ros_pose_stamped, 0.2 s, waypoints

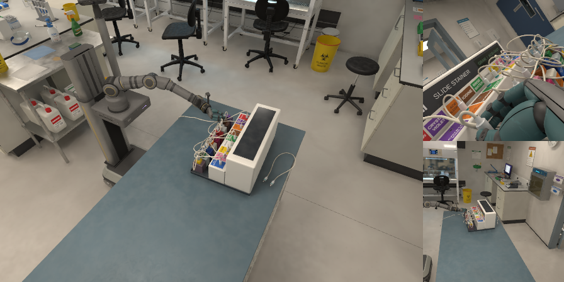R 784 141 985, 96 26 -8, 26 -96 2, 9, tips 13 28 104, 20 49 105, 6 49 105. Base. Camera 1277 -896 1977, -34 60 -72, 88 48 -1
pose: {position: {x: 0.7841, y: 0.1409, z: 0.9848}, orientation: {x: -0.729, y: -0.106, z: -0.671, w: 0.082}}
gripper: {position: 0.0086}
thumb: {thumb_x: 0.0131, thumb_y: 0.0275, thumb_z: 0.1040}
index: {index_x: 0.0197, index_y: 0.0488, index_z: 0.1055}
middle: {middle_x: 0.0055, middle_y: 0.0485, middle_z: 0.1051}
base: {forward: 0.0000, left: 0.0000, turn_left: 0.000}

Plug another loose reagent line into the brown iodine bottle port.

pose: {position: {x: 0.7844, y: 0.1408, z: 0.9754}, orientation: {x: -0.729, y: -0.106, z: -0.671, w: 0.082}}
gripper: {position: 0.0000}
thumb: {thumb_x: 0.0146, thumb_y: 0.0429, thumb_z: 0.0985}
index: {index_x: 0.0186, index_y: 0.0415, index_z: 0.1021}
middle: {middle_x: 0.0046, middle_y: 0.0414, middle_z: 0.1017}
base: {forward: -0.0005, left: -0.0007, turn_left: 0.000}
